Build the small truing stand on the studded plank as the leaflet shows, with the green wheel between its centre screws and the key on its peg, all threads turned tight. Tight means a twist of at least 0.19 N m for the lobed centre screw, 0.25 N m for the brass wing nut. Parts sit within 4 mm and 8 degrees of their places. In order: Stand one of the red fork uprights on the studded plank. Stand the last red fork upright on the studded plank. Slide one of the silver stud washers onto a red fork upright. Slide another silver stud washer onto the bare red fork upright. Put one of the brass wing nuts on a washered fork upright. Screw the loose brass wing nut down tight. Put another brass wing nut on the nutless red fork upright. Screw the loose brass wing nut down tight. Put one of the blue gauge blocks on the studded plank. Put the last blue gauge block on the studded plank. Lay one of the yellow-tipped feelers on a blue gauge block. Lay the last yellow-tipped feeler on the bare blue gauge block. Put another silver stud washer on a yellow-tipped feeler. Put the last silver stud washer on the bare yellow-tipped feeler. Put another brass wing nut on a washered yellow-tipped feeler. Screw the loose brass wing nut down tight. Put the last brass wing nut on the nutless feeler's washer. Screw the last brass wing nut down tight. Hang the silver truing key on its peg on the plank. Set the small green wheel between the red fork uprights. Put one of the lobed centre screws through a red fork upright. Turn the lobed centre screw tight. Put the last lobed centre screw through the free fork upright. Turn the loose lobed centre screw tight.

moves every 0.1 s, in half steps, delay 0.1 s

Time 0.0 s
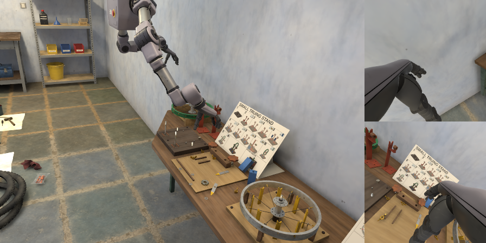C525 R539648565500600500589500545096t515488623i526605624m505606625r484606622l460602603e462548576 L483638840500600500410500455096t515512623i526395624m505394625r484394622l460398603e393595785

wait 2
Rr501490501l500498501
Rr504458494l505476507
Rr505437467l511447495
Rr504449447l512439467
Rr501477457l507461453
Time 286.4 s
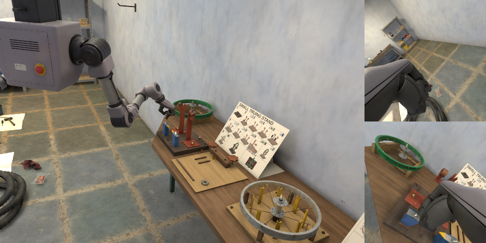C525 R486674642498600499589502545000t526548584i521550625m505544579r489540572l473538565e435639556 L277642668500600500518500402000t521456581i520453625m505456574r489460566l473462560e253625573

R504496485t498498498i500498499
R510490456i500499500
R518482424
R523476401
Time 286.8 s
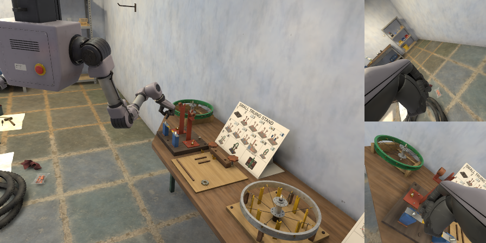C525 R487673637498600499590502544000t521545580i520547625m505544574r489540566l473537560e439640548 L277642668500600500518500402000t521456581i520453625m505456574r489460566l473462560e253624573

R527472391
R527472386
R524474394
R520476409
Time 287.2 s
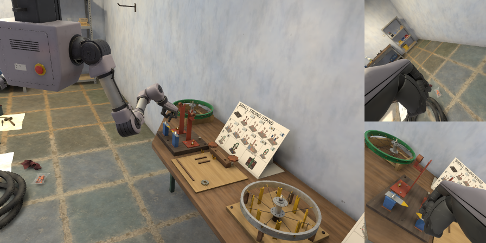C525 R492668618498600499590502545000t521544580i520547625m505544574r489540566l473537560e450635528 L277642668500600500518500402000t521456581i520453625m505456574r489460566l473462560e252624573

R514482439
R506492471
hold
hold
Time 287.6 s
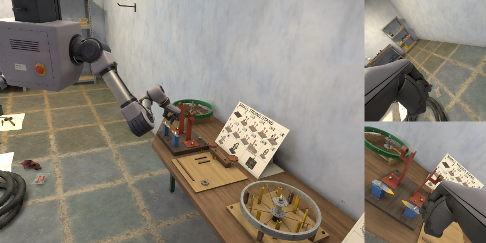C525 R495665604498600499589502545000t521544580i520547625m505544574r489540566l473537560e465622511 L278642668500600500518500402000t521456581i520453625m505456574r489460566l473462560e253625573

R500500500
B500497500
B499487500
B497473500
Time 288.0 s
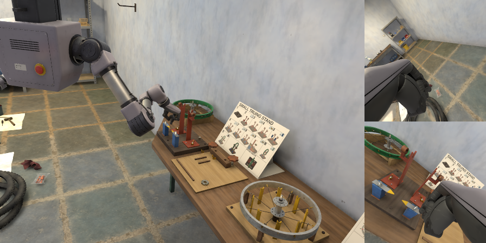C525 R495665604498600499589503545000t521544580i520547625m505544574r489540566l473537560e465622511 L277642668500600500518500402000t521456581i520453625m505456574r489460566l473462560e253625573

B495458500
B493446500
B492438500
B492436500
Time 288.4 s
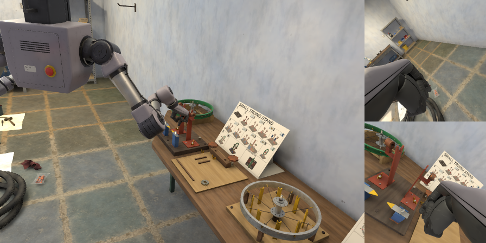C525 R509665600498600499589502545000t521544580i520547625m505544574r489540566l473537560e479622507 L292642663500600500518500402000t521456581i520453625m505456574r489460566l473462560e267624568

B493437500
B494442500
B494450500
B495462500
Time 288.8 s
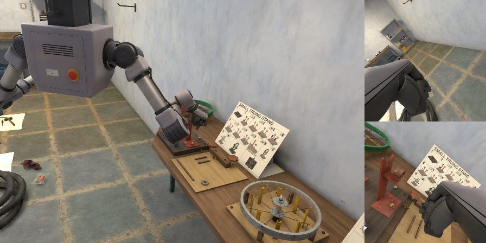C525 R534665591498600499589502545000t521544580i520547625m505544574r489540566l473537560e504622498 L317642655500600500518500402000t521456581i520453625m505456574r489460566l473462560e292625560

B497475500
hold
hold
hold
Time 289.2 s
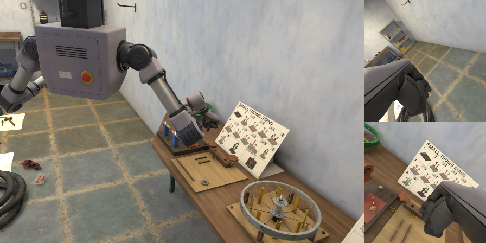C525 R545664588498600499589502545000t521544580i520547625m505544574r489540566l473537560e515622495 L328642651500600500518500402000t521456581i520453625m505456574r489460566l473462560e303625556

hold
hold
hold
hold
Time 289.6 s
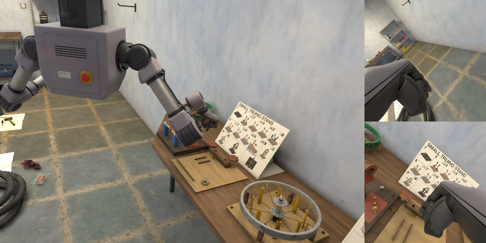C525 R544665588498600499589503545000t521544580i520547625m505544574r489540566l473537560e515622495 L327642652500600500518500402000t521456581i520453625m505456574r489460566l473462560e302625556

R512524497506494489500
R523552492512488477500
R533582485518484468500
R539592484523482463500
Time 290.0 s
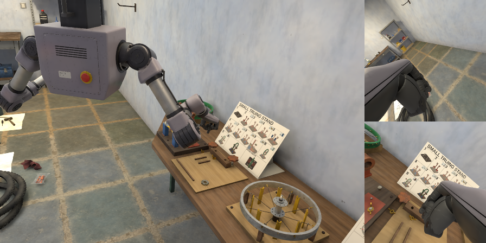C525 R548671587507600504587492549000t521544580i520547625m505544574r489540566l473537560e508625490 L327642651500600500518500402000t521456581i520453625m505456574r489460566l473462560e303625556

R539590484525480464500
R533582485524480467500
R529574487522482470500
R524566489520484476500
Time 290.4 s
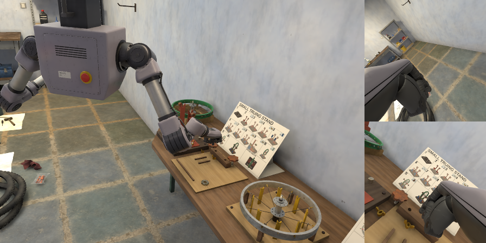C525 R556686585527594520576466555000t521544580i520547625m505544574r489540566l473537560e502627487 L327642651500600500518500402000t521456581i520453625m505456574r489460566l473462560e303625556

R520558491516486482500
R512540492511490491500
R505516496505496498500
hold
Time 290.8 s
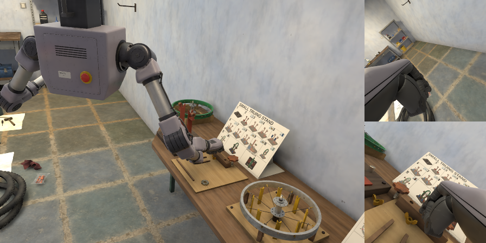C525 R560697584538587532565450557000t521544580i520547625m505544574r489540566l473537560e504627489 L327642651500600500518500402000t521456581i520453625m505456574r489460566l473462560e303625556

hold
R494518505
R488534512
R487536510
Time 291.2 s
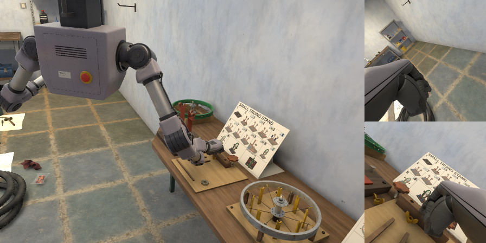C525 R560699584538587533565450557000t521544580i520547625m505544574r489540566l473537560e504627489 L327642651500600500518500402000t521456581i520453625m505456574r489460566l473462560e303625556

R494526505
R500516500
R502510499
hold
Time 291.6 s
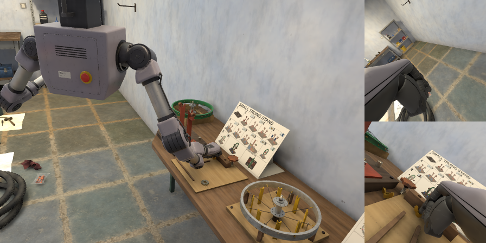C525 R558705585538586533565450557000t521544580i520547625m505544574r489540566l473537560e501630493 L327642651500600500518500402000t521456581i520453625m505456574r489460566l473462560e303625556

R500502500
hold
hold
R497502493
R493502485
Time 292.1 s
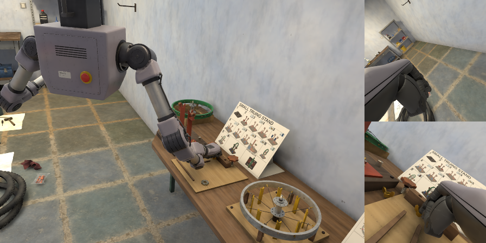C525 R558705585537587533565450557000t521544580i520548625m505544574r489540566l473537560e501630493 L327642652500600500518500402000t521456581i520453625m505456574r489460566l473462560e303625556

R494502478
R497502475
R502502471
R507502466i500498499
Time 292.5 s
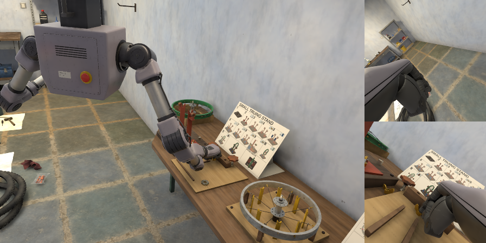C525 R557705581537587533565450557000t521544580i521549625m505544574r489540566l473537560e502628490 L327642652500600500518500402000t521456581i520453625m505456574r489460566l473462560e302625556

R506502464
R500502467i500497499
R494502468
R490502469
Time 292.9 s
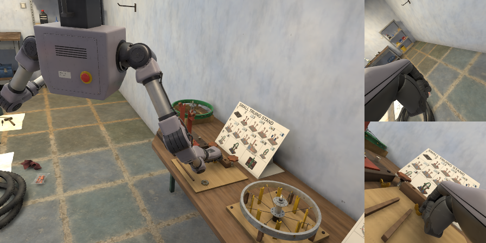C525 R558705574537587533565450557000t521544580i521549625m505544574r489540566l473537560e503626485 L327642652500600500518500402000t521456581i520453625m505456574r489460566l473462560e302625556

R488500468i500496499
R487500471i500496499
R491494480
R497484493
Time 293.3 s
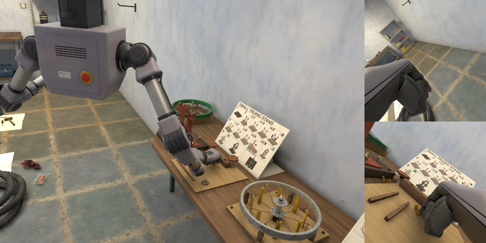C525 R555705569537587533565450557000t521544580i520546624m505544574r489540566l473537560e503623481 L327642651500600500518500402000t521456581i520453625m505456574r489460566l473462560e302625556

R506468495
R511458491i500501500
R508468490
hold
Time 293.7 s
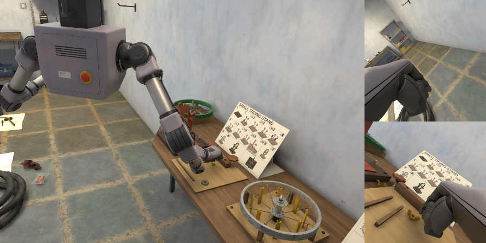C525 R557698567537587533565450557000t521544580i520545624m505544574r489540566l473537560e506619477 L327642651500600500518500402000t521456581i520453625m505456574r489460566l473462560e302624556

Ri500502501
hold
R500500504
R490502527
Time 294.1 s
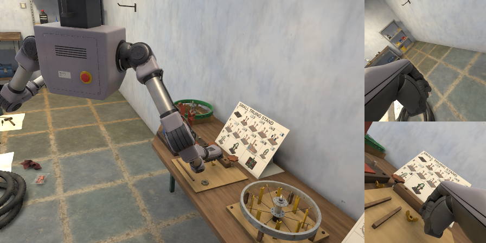C525 R557698567537587533565450557000t521544580i520546624m505544574r489540566l473537560e506619477 L327642651500600500518500402000t521456581i520453625m505456574r489460566l473462560e302625556

R480504553i500501500
R470504578
R465506591
R461506602
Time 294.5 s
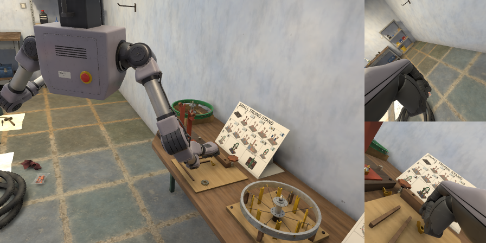C525 R551699581537587533565450557000t521544580i520545624m505544574r489540566l473537560e499628485 L327642651500600500518500402000t521456581i520453625m505456574r489460566l473462560e303625556

R461506602
R466506588i500502501
R473504570
R484502538
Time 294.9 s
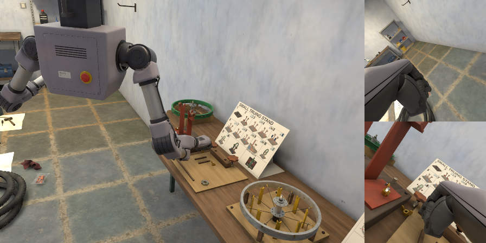C525 R544700599537587533565450557000t521544580i520546624m505544574r489540566l473537560e490637499 L327642652500600500518500402000t521456581i520453625m505456574r489460566l473462560e303625556

hold
hold
hold
hold
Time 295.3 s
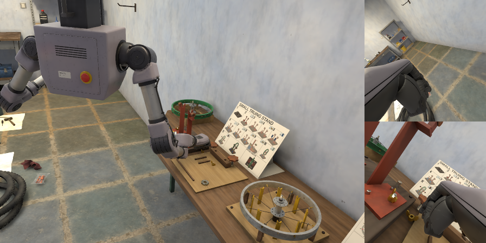C525 R544700601537587533565450557000t521544580i520547625m505544574r489540566l473537560e489638501 L327642651500600500518500402000t521456581i520453625m505456574r489460566l473462560e303625556

hold
R499518512
R497532521
R496534520
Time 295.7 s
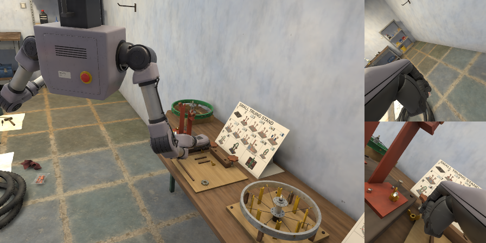C525 R543702602538587533565450557000t521544580i520547625m505544574r489540566l473537560e489638502 L327642651500600500518500402000t521456581i520453625m505456574r489460566l473462560e303625556

R498526505
R501518497
R501510497
R500504500
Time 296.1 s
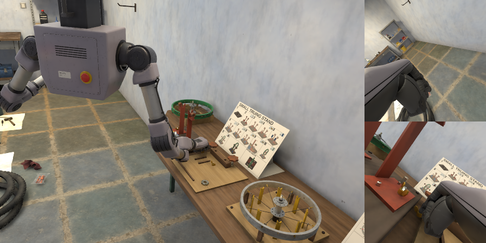C525 R543707604538586533565450557000t521544580i520548625m505544574r489540566l473537560e489639507 L327642651500600500518500402000t521456581i520453625m505456574r489460566l473462560e303625556

hold
hold
R492502497
R486504493i500499499
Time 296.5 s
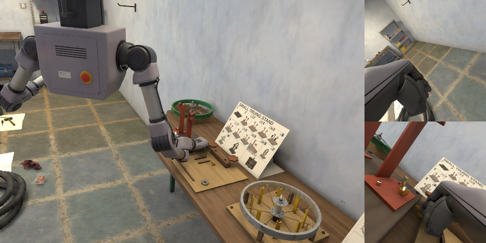C525 R543707604538586533565450557000t521544580i520548625m505544574r489540566l473537560e489639507 L327642652500600500518500402000t521456581i520453625m505456574r489460566l473462560e303625556

R481504491i500498499
R478504490
R477504488i499491497
R477504488i500495498
